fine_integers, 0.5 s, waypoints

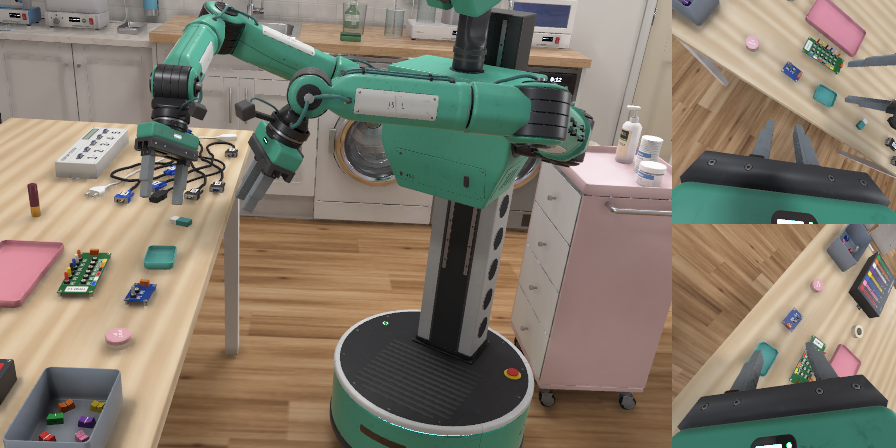R 753 -268 147, 46 27 -85, 89 -12 44, 63. L 735 -85 185, 30 -37 -88, -56 -82 15, 28. Camera 1532 594 620, -77 -48 -41, -55 83 6
75301,-26800,14681,21169,19953,8217,6288,73514,-8451,18546,26908,-7797,5805,2825

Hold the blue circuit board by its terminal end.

80416,-24511,9738,26145,13809,11742,5788,79419,-13400,12885,25097,-9983,8182,2025
